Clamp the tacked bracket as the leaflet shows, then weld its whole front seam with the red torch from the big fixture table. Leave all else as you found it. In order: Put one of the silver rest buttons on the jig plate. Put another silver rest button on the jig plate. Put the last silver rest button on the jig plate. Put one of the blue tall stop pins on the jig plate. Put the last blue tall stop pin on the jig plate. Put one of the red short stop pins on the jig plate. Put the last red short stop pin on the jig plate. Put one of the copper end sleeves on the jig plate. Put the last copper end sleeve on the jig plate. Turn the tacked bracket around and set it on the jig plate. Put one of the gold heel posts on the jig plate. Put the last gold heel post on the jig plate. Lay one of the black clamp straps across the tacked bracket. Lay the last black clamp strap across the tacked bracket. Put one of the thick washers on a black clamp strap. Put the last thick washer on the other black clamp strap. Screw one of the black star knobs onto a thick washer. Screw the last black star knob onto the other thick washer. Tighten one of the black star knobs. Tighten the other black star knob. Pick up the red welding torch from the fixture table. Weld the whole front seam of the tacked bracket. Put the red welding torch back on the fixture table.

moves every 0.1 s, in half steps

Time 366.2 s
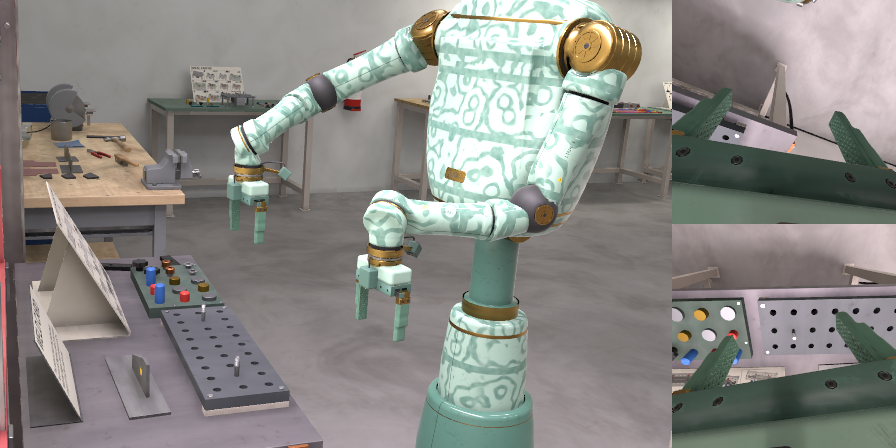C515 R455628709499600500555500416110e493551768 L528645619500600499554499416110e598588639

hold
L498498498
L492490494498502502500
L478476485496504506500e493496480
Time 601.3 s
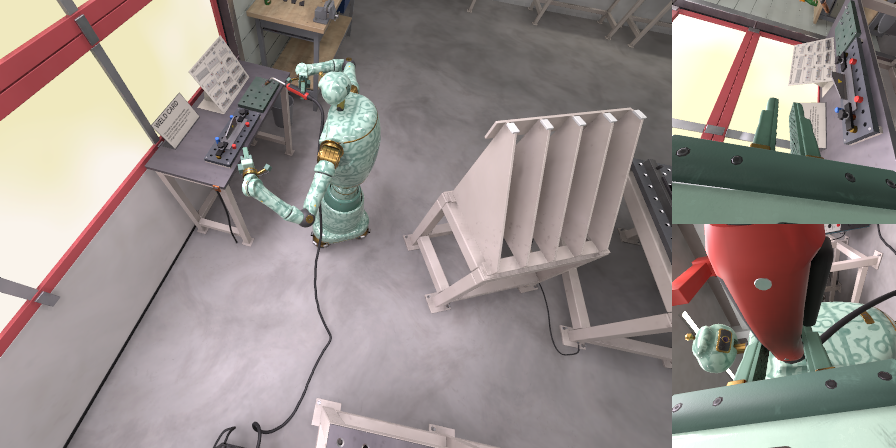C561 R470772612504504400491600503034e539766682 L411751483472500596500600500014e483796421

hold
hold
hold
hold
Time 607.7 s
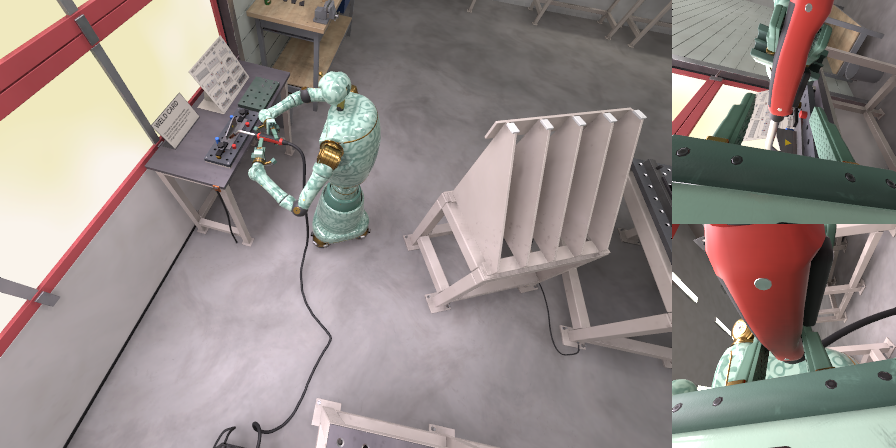C561 R436802548537499407488599495034e475791640 L416802546502500600500600500062e473822450

R495504504498498504500 L497506555
R498502504 L498504550501498502500
L499502544
R502496506 L502502539
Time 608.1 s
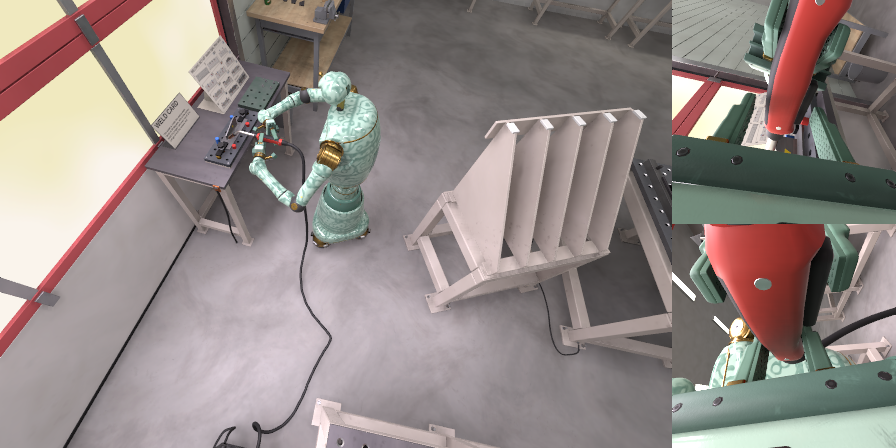C561 R435803548538500408487599495034e474791638 L415803556501499600499600501062e470824458

L504498535
R504494505 L504498525
R504494505 L502498516
L502498509
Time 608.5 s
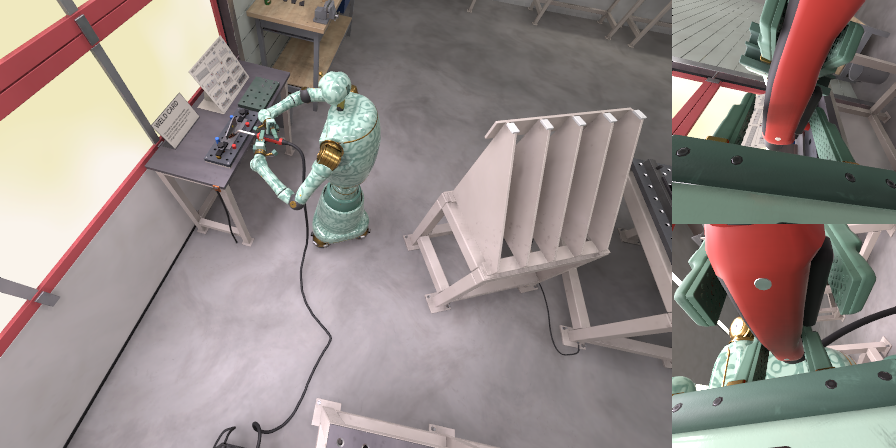C561 R435803550538500408487599495034e474791639 L416803561501500600499600500062e469825462

hold
hold
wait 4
R504494499
hold
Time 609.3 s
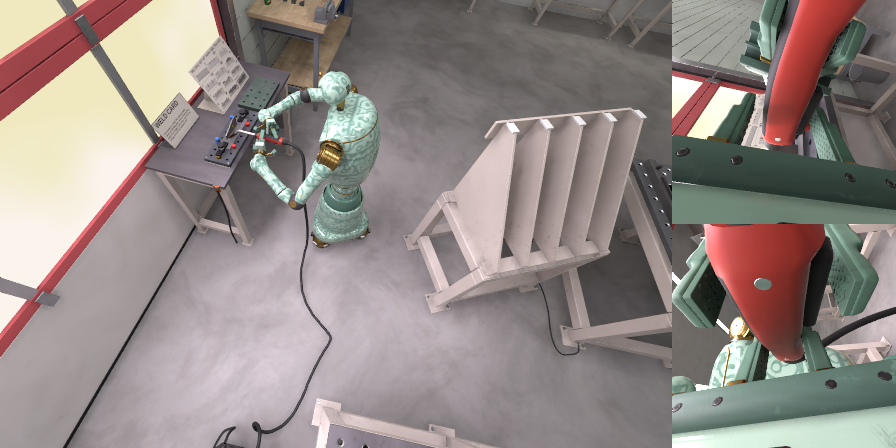C561 R435803549538500408487599495034e475791639 L415803561501500600499600500062e469825462

hold
hold
R502498499 L503502500
R502500499 L503504500500500500475
hold
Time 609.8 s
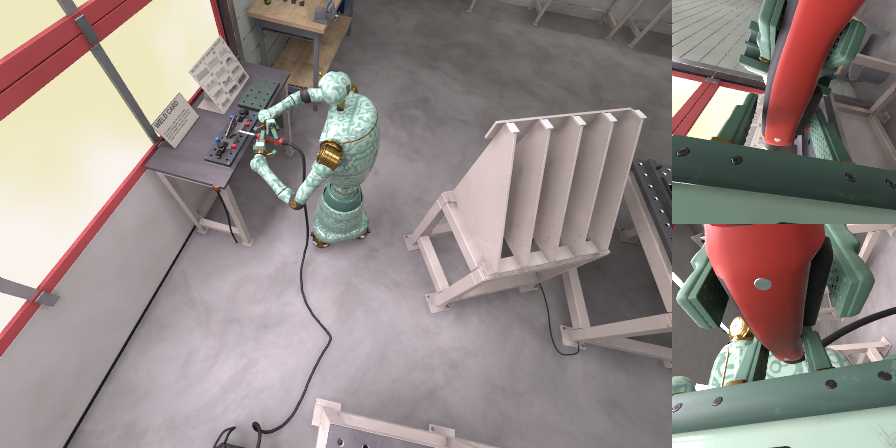C561 R435804549538500408487599495034e475791639 L416804561501500600499600500043e469825462

hold
hold
L502498499
R499494496 L501498494498500501495
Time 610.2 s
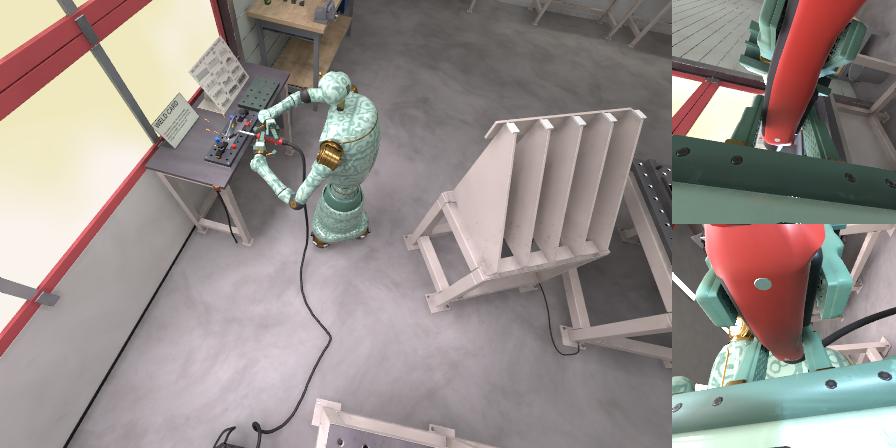C561 R435804549538500408487599495034e475791639 L415804561501500600499600500042e469825462

R498494491 L500498490
R499494488 L499498488
R500496490 L500498490500500500500
R502496499 L502498499
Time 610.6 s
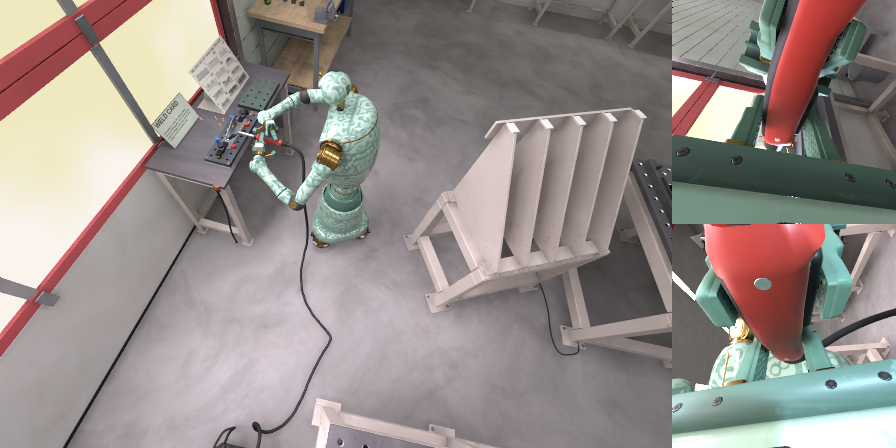C561 R435804547538500408487599494034e474791637 L415804559501500600499600500042e469824461

R503494508e499492508 L505498506
R504494512 L506498511
R504494512 L506498511
R505496509 L505498509
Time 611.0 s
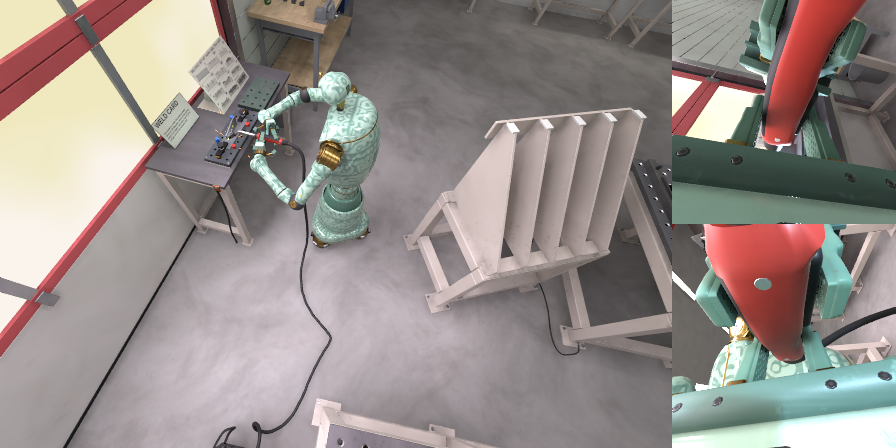C561 R435804549538500408487599494034e474790639 L415804561501500600499600500042e469825462

R505496509 L505498506
R503496508 L505498506
R503494508 L505498506
R503494508 L505498506
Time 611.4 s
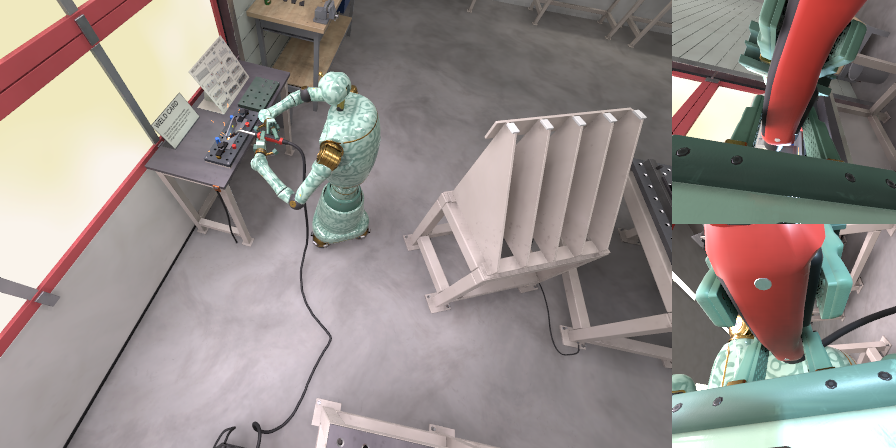C561 R436804551538500408487599494034e475790640 L416804563501500600499600500042e469825463

R503496508 L505498506
R503496508 L504498505
L504498505
R504494505 L504498505
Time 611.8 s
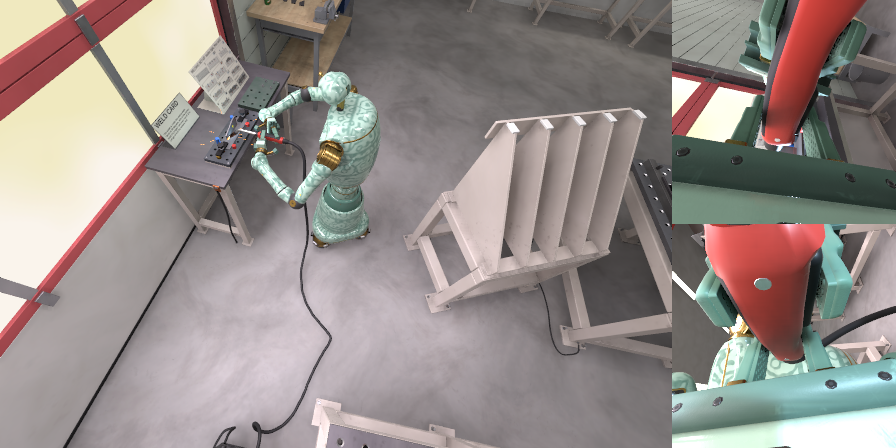C561 R436804552538500408487599494034e475790641 L416804564501500600499600500042e468825464

R504494505 L504498505
R504496505 L504498505
R504496505
R504496505 L504498505
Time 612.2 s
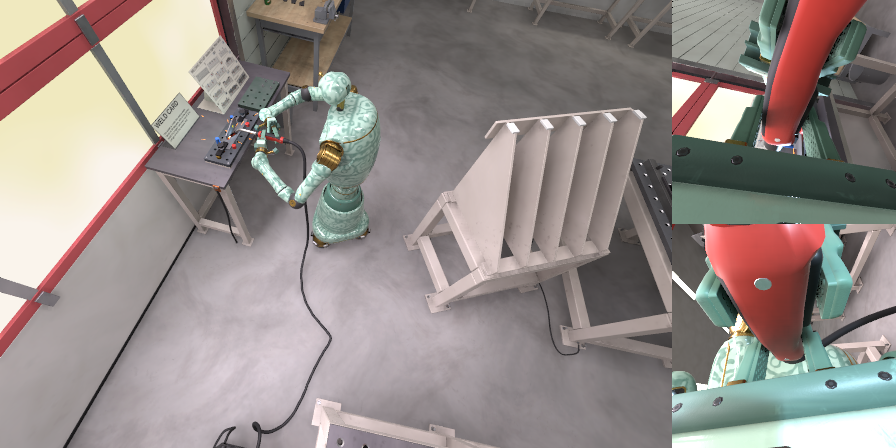C561 R436804553538500408487599494034e476790642 L416804565501500600499600500042e468825464

R504494505 L504498505
R504494505 L504498505
R502496506 L504498505
R502496506 L504498505
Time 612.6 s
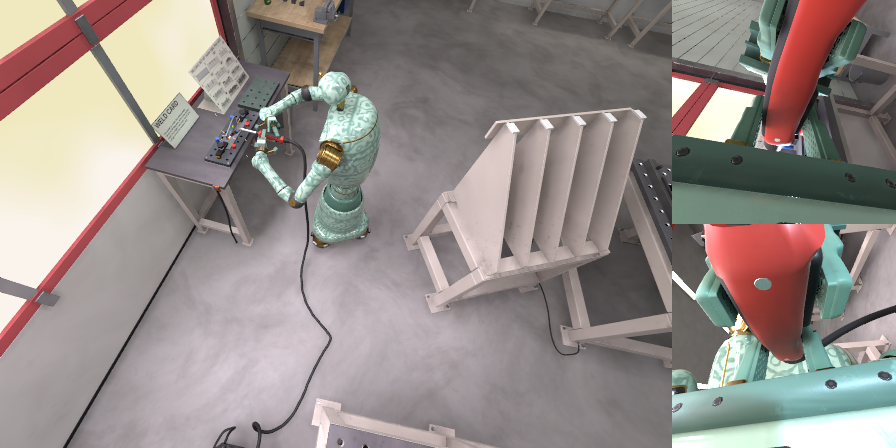C561 R436804554538500408487599494034e476790643 L417804566501500600499600500042e468826465

R504496505 L504498505
R504494505 L504498505
R504494505 L504498505
R504494505 L504498505
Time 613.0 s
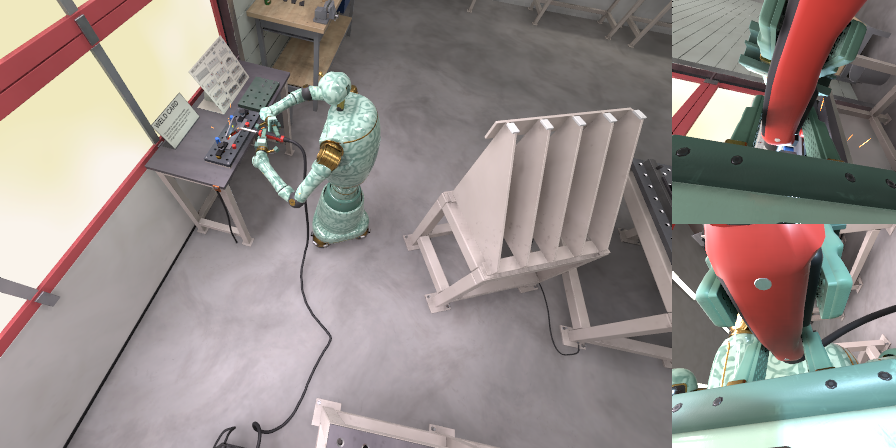C561 R437804556538500408487599495034e477790644 L417804568501500600499600500042e468826466

R504494505 L504498505e503504508
R504494505 L504498505
R504496505 L504498505
R504496505 L504500505
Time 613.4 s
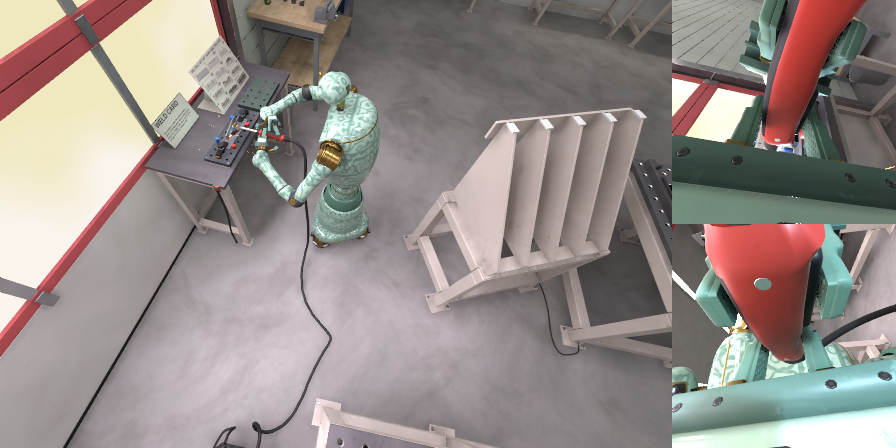C561 R437804557538500408487599494034e477790645 L417804569501500600499600500042e468826467

R504496505 L504498505
R503494508 L505498506
R505494509 L505498509
R503494508 L505498506
